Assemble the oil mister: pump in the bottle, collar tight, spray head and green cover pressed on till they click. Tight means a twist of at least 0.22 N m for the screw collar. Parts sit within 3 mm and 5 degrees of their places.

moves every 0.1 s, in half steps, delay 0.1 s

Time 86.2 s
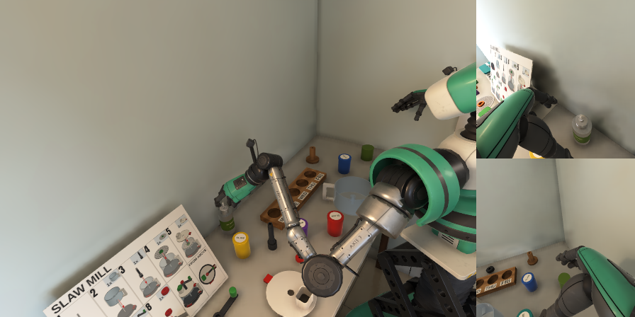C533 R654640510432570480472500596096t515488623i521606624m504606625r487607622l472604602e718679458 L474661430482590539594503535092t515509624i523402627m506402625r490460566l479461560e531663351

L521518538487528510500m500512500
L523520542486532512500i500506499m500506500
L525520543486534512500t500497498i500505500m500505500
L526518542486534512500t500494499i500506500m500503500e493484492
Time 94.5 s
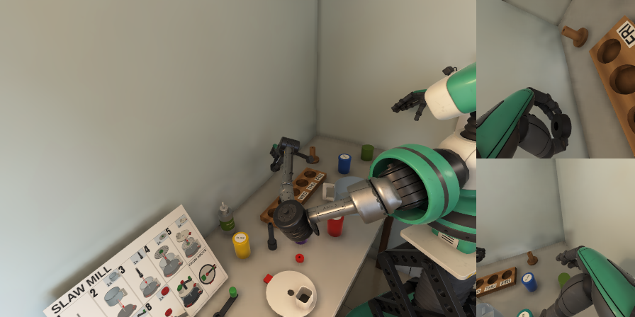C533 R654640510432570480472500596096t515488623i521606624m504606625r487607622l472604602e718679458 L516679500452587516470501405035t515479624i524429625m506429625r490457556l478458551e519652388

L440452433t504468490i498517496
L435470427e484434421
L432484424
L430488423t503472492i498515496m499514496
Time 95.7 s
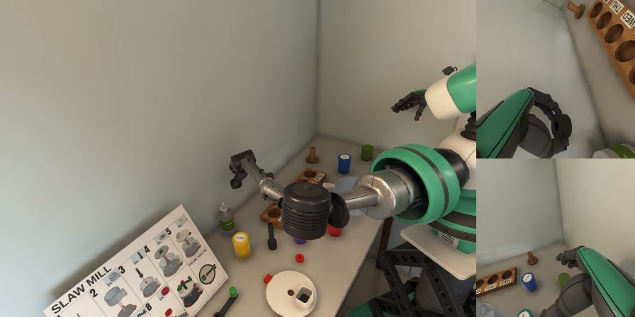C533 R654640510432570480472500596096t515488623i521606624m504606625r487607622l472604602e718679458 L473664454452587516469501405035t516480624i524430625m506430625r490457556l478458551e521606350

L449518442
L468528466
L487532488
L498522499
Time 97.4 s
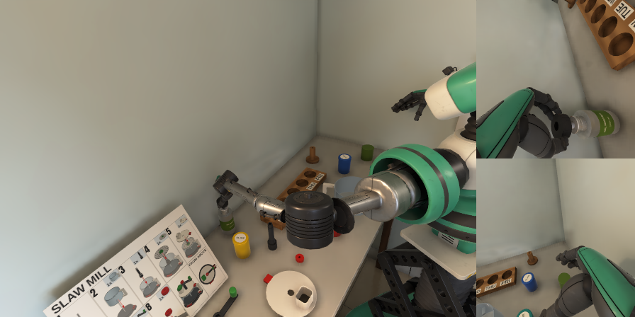C533 R654640510432570480472500596096t515488623i521606624m504606625r487607622l472604602e718679458 L461673442453587516469501405035t515480624i524430625m506430625r490457556l478458551e522609347

L501512498
L500510500
L500510500
L499510502
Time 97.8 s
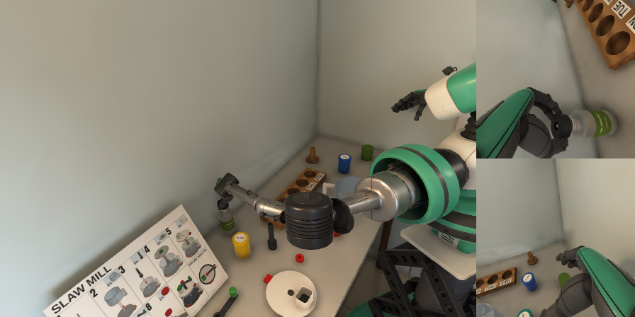C533 R654640510432570480472500596096t515488623i521606624m504606625r487607622l472604602e718679458 L461676441453587516469501405035t514479624i524430625m506430625r490457556l478458551e521610347

L498510503
L496510502
L496508502t503477494
L498510503
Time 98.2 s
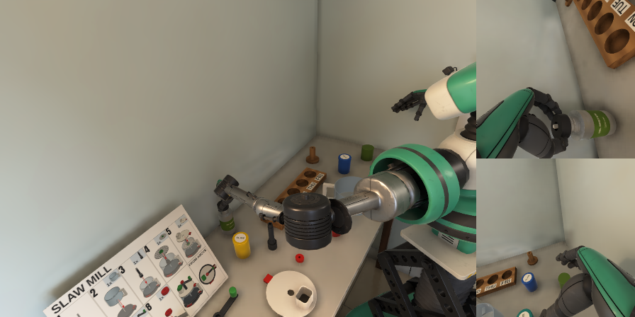C533 R654640510432570480472500596096t515488623i521606624m504606625r487607622l472604602e718679458 L461678442453587516469501405035t514480624i524430625m506430625r490457556l478458551e521611348

L499514502t504474493i498514496m500513495
L500516500t504471492i498515496m500514495
L499500502t505468490i498516495m500516493
Li498516496m500516494
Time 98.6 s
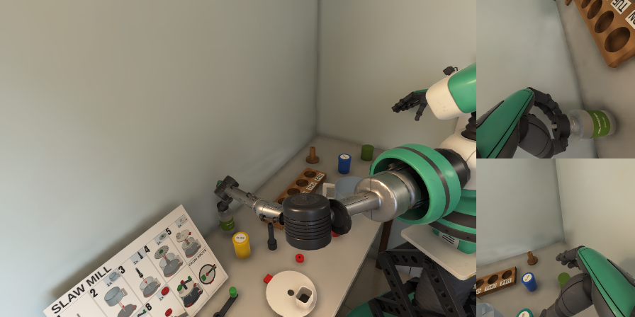C533 R654640510432570480472500596096t515488623i521606624m504606625r487607622l472604602e718679458 L460679442453587516469501405035t514480624i524430625m506430625r490457556l478458551e520612348

Lt505468490
hold
hold
hold
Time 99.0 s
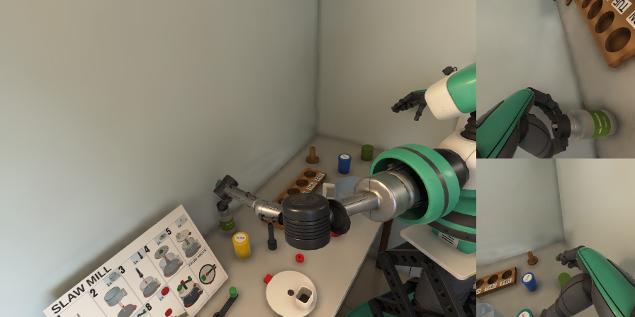C533 R654640510432570480472500596096t515488623i521606624m504606625r487607622l472604602e718679458 L460678442453587516469501405035t515480624i524430625m506430625r490457556l478458551e520612348

hold
L500500500
L500496500
L501496498
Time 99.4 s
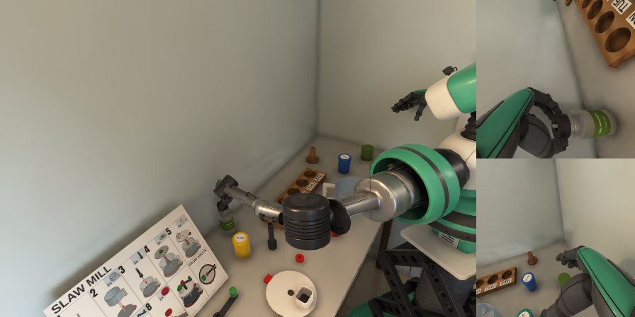C533 R654640510432570480472500596096t515488623i521606624m504606625r487607622l472604602e718679458 L460678442453587516469501405035t515480624i524430625m506430625r490457556l478458551e520611348

L503496500t505471492i498515496m500514495
Lt504477494i498512497m500511496
L501498498
Lt502477494
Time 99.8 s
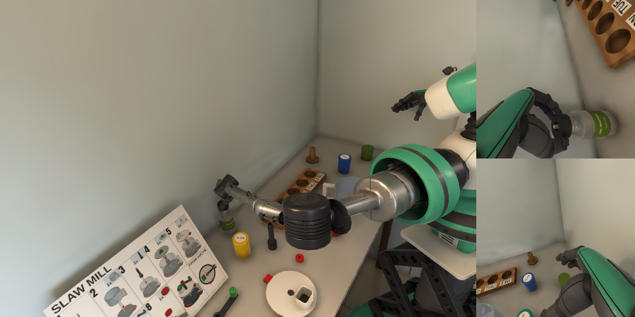C533 R654640510432570480472500596096t515488623i521606624m504606625r487607622l472604602e718679458 L461678442453587516469501405035t517480624i524430625m507430625r490457556l478458551e521611348

hold
hold
L500504500
L500508500
L500510500
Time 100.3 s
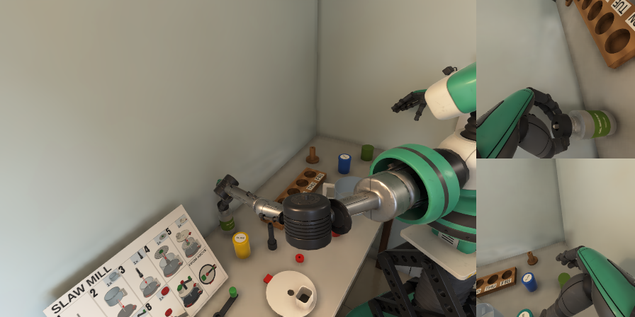C533 R654640510432570480472500596096t515488623i521606624m504606625r487607622l472604602e718679458 L461678442453587516469501405035t517480624i524430625m507430625r490457556l478458551e521611348

L500510500
L500510500
L500512500t501475494i498513497
L500514500t501472492i498514496m500513495
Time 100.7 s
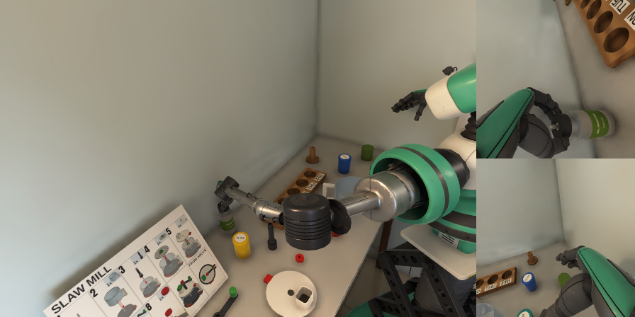C533 R654640510432570480472500596096t515488623i521606624m504606625r487607622l472604602e718679458 L461679442453587516469501405035t517480624i524430625m507430625r490457556l478458551e521611348

L497500500t502469491i498516496m499514495
L497500500t503467490m499515494
hold
hold
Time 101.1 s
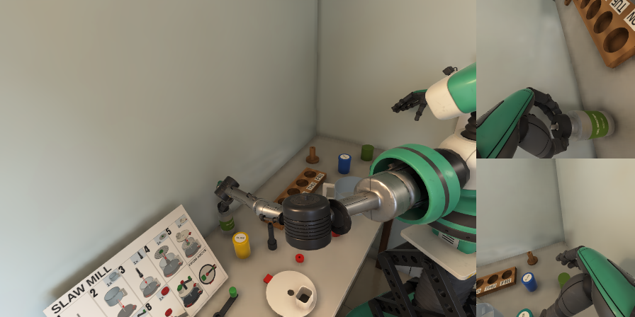C533 R654640510432570480472500596096t515488623i521606624m504606625r487607622l472604602e718679458 L461679442453587516469501405035t515480624i524430625m506430625r490457556l478458551e521612348

hold
hold
L501504498500512500500t503472492i498514496m500513495r500500499
L500506497500526500500t502475494i498512497m501511496
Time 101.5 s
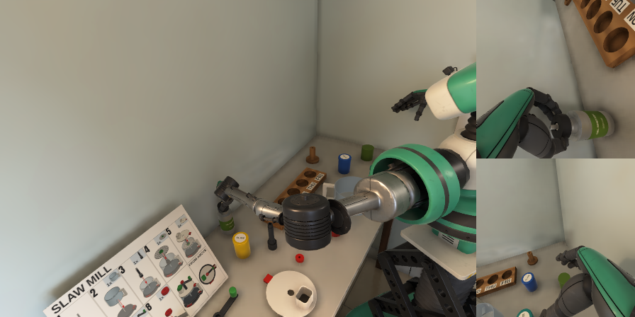C533 R654640510432570480472500596096t515488623i521606624m504606625r487607622l472604602e718679458 L461679442453587516468501405035t515480624i523430625m506430625r490457556l478458551e520612348

L498508496501534498500t502472492i498514496m501513495
L498506496500536500500t503469491i498515496m500514495
L498506496500534500500t503467490i498516495m500515494
L497506498500534500500
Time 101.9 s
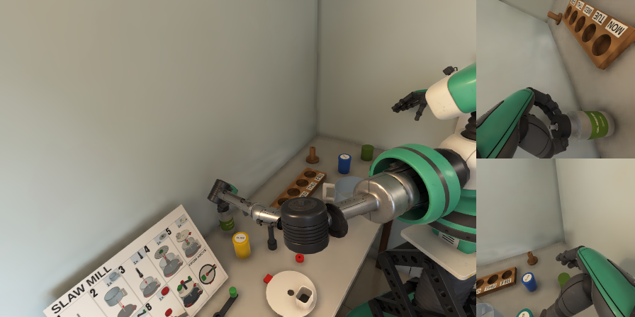C533 R654640510432570480472500596096t515488623i521606624m504606625r487607622l472604602e718679458 L461679442458587526449501414035t515480624i523430625m506430625r490457555l478458551e519616349

L497506498500534500500t504468490
L497506498498534499500
L497506498498534499500
L497506498500534500500
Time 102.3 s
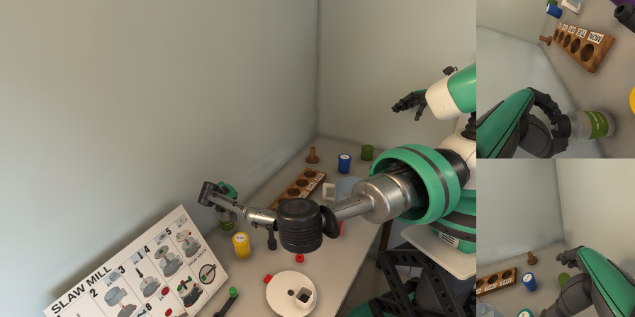C533 R654640510432570480472500596096t515488623i521606624m504606625r487607622l472604602e718679458 L461680442466587536430502429035t515480624i523430625m507430625r490457555l478458551e517620354

L497506498500534500500
L497506498497534500500
L495506496497534500500
L497506498500532500500
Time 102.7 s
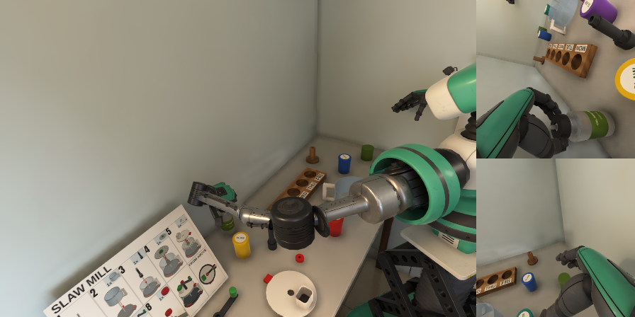C533 R654640510432570480472500596096t515488623i521606624m504606625r487607622l472604602e718679458 L461680442476587543414502448035t515480624i523430625m507430625r490457555l478458551e515626362

L497506498500520500500
hold
hold
R494508498500500507500t500502501i500498501m500497500r500497500l500498501 L502482501497500500500
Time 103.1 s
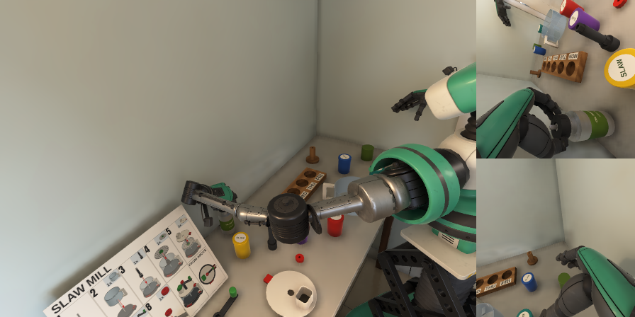C533 R654640510432570480472500596096t515488623i521606624m504606625r487607622l472604602e718679458 L461680441482587547408502462035t515480624i523430625m507430625r490457555l478458551e514629368

R488520499496502515500t500505501i500495501m500495500r500495500l500497502 L506462505
R484532501495504524500t500504501m500495500r500495500 L531452515499496502500
R484540501493504532500t500504501i500497501m500499500r500496500l500498501 L559458524499492502500t503475493i499512497m499511496
R484544501494504535500t500508502i500497501m500499500l500498501 L580466530500488500500
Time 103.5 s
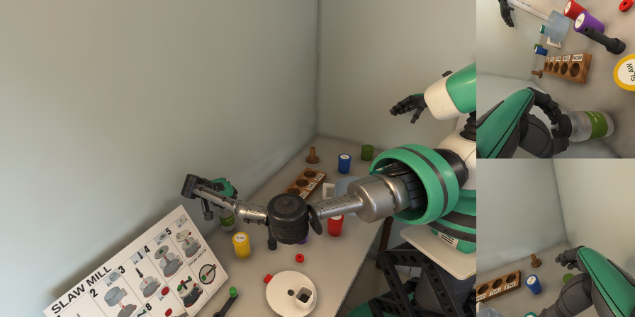C533 R651644510425563480473499596095t515492624i521601625m504602625r488602622l472602604e715684452 L463674443481587545408501461035t516480624i523430625m507430624r490457555l478458551e514627365

R482546501494504535500t500502500i500498500m500498500 L585476533501488498500t503472492i499513497m499512496
R479546502493504537500t500505501i500497500m500498500 L585484536501488498500t502469491i498515496m500514495
R479548502493504537500t500510501i500496501m500497500e462526420 L583486536501488498500t502467490i498516496
R479548502494504535500t500498499i500501499m500499500e479516425 L584484535501488498500t502468490
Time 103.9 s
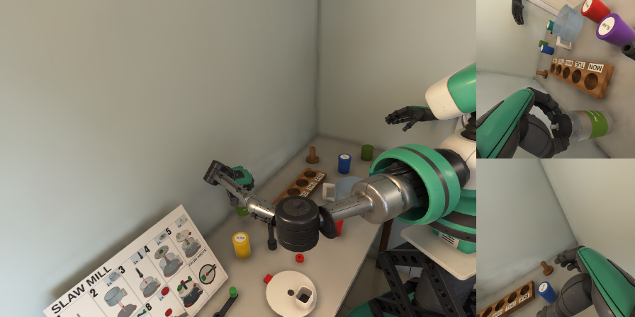C533 R647652510410539480477497597088t515497625i521598626m504600625r488600622l472600605e705693435 L481669450477587543412500453035t517480624i524430625m506430625r490457555l478458551e517620354

R479548502494504535500t500495499i500502499e487508430 L587484534501488498500
R480544500494506535500i500503499e491504438 L587482534500488500500
R482542501493506532500e493502450 L584484535500488500500
R484534501495504524500e493502465 L583484536503488500500
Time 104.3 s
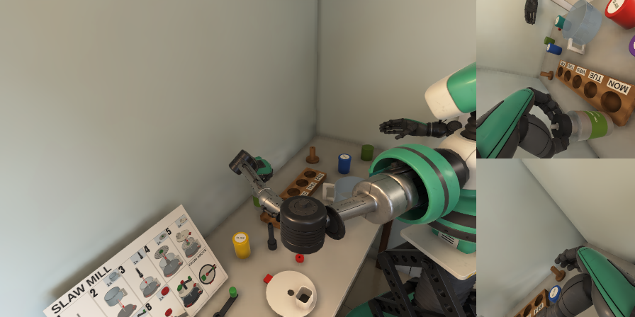C533 R641663510402511483482495598090t515494625i521599625m504599625r488600622l472600605e700696418 L501665458473588540417500444035t516479624i524430625m506430625r490457555l478458551e519615350

R490522500495502516500e497500480 L583484536503488500500
R496510499e500500490 L584484535501488498500
Re500498497 L584484535500490500500
L584484535500490500500
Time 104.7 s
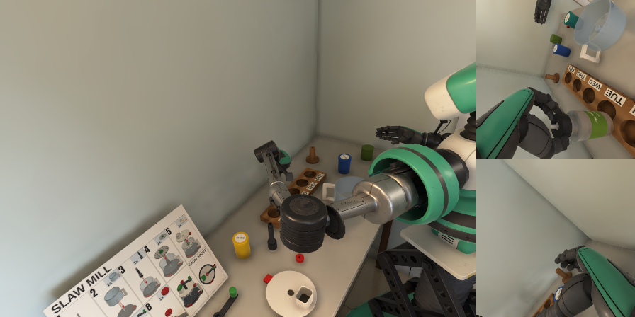C533 R639667511401500484484496599091t515494624i521599625m504599625r488600622l472600605e700696415 L516663465470587538422500437035t516479624i524430625m506430625r490457555l478458551e519615351

L584484535501488498500
L584486535501486498500
L584484535500488500500
L583484536500488500500
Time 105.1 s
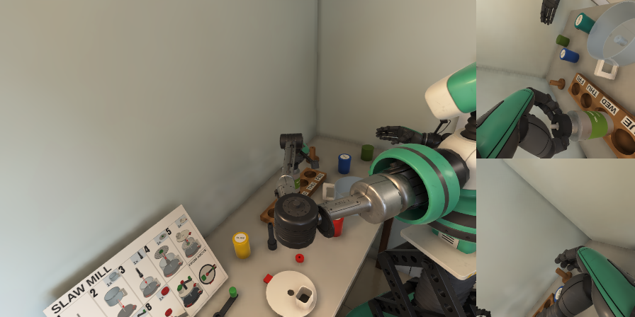C533 R639666511401500484484496599091t515494624i521599625m504599625r488600622l472600605e700696415 L536660473466587535429500430035t516479624i524430625m506430625r490457555l478458551e515624362

L583484536502488501500e488548583
L583484536503488500500
L584484535501488498500
L584484535500488500500t501468490m499515494
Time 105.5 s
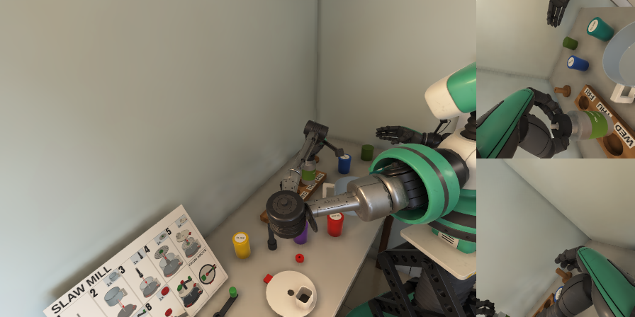C533 R639666511401500484484496599091t515494624i521599625m504599625r488600622l472600605e700696415 L552657480463587533434500425035t516479624i524430625m506430625r490457555l478458551e513632375

L584484535500488500500
L584484535500488500500
L584484535500488500500
L584484535502488501500e542502608
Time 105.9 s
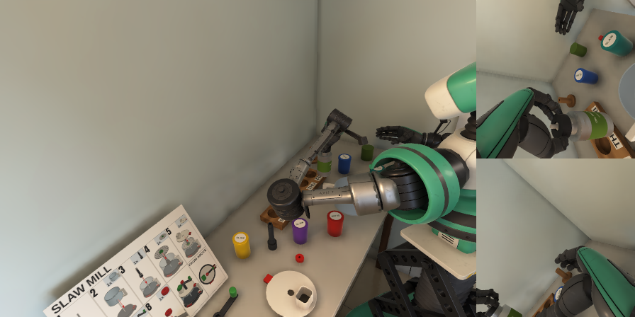C533 R639666511401500484484496599091t515494624i521599625m504599625r488600622l472600605e700696415 L570654487461587529442500419035t515479624i524430625m506430625r490457555l478458551e517640399

L582486534502488501500
L581486535500488500500
R500498500502500501500 L583484536500488500500
L584484535502488501500
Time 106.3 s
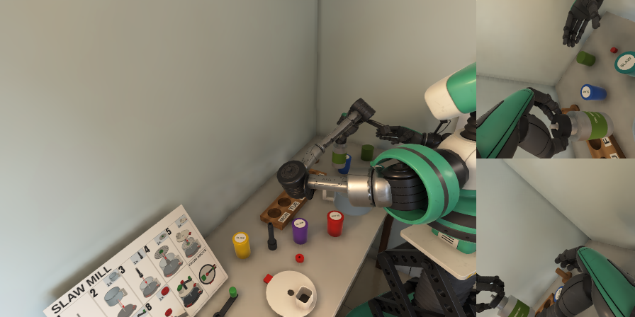C533 R639666511401500484484496599091t515494624i521599625m504599625r488600622l472600605e700696415 L588651494458587525450500414035t515479624i524430625m506430625r490457555l478458551e528640422

L584484535502488501500
L584484535500488500500
L582486534501490498500e576472559
L578496533501490498500e565460546
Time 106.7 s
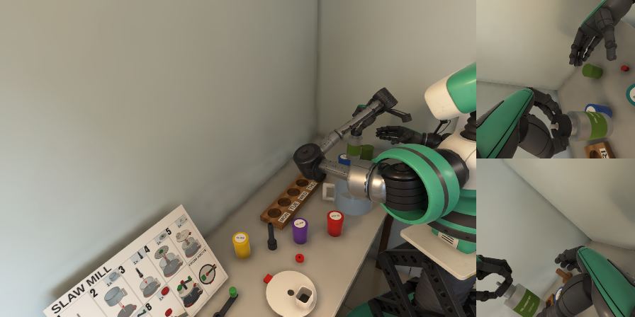C533 R639666511401500484484495599091t515494624i521599625m504599625r488600622l472600605e700696415 L606648502455587520458499409035t515479624i524430625m506430625r490457555l478458551e545636439

L569510528502490501500e558466536
L542524517e536490519
L517532508501498498500e508508503
L502522501e497512498
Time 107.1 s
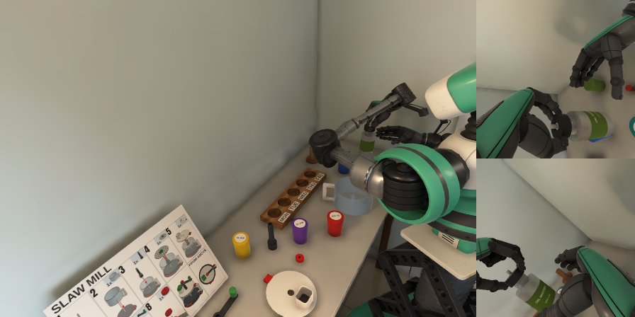C533 R640666511401500484484495599091t515494624i521599625m504599625r488600622l472600605e700696415 L620650508453587518464500407035t515479624i524430625m506430625r490457555l478458551e557630446

L498508499
hold
hold
hold
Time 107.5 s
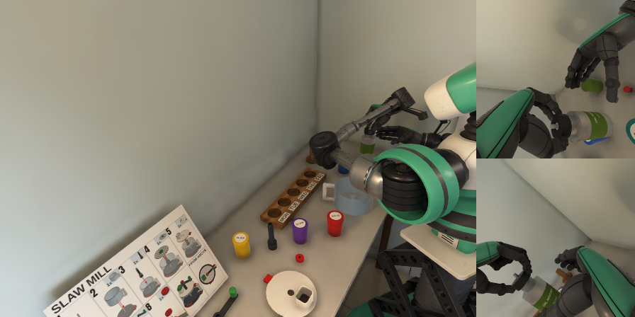C533 R639666511401500484484495599090t515494624i521599625m504599625r488600622l472600605e700696415 L620653508454587518465500407035t515479624i524430625m506430625r490457555l478458551e557632446

hold
R500500500 L498498499
R491500498t500505500i500495500m500495500r500495500l500499500e508498499
R475502494e518496499
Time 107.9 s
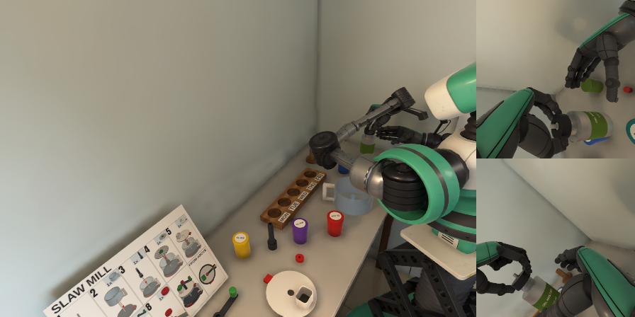C533 R639666511401500484484495599090t515494624i521599625m504599625r488600622l472600605e700696415 L620653508454587518464500407035t515479624i524430625m506430625r490457555l478458551e557632446

R458504489m500495500r500495500l501500500e523496499
R450506487t500504500i500496500m500495500r500495500l500499501e523496502
R447506488t500504500i500495500m500495500r500495500l500494503e520496507
R446504489497500500500t500504500m500495500r500495500l500499500e519496512
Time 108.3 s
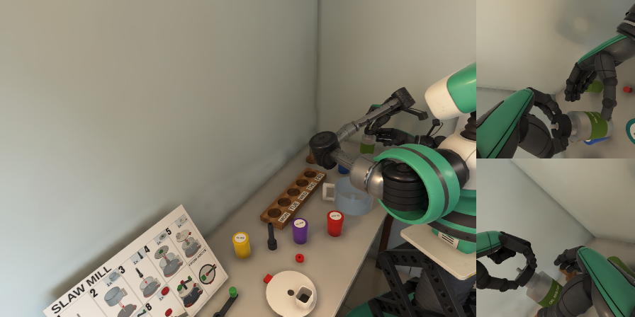C533 R630668509401500484484495599078t515500625i521593625m504592625r488593622l472599605e704695415 L620653508454587518464500407035t515479624i524430625m506430625r490457555l478458551e557632446

R446500489t500504500i500496500m500495500r500495500l500497501e517496518
R447500491500500500500t500504500i500495500m500495500r500495500l500497501e516496522
R454500491t500504500m500495500r500495500l500491503e508498519
R463500493t500504500i500496500m500495500r500495500l500487503
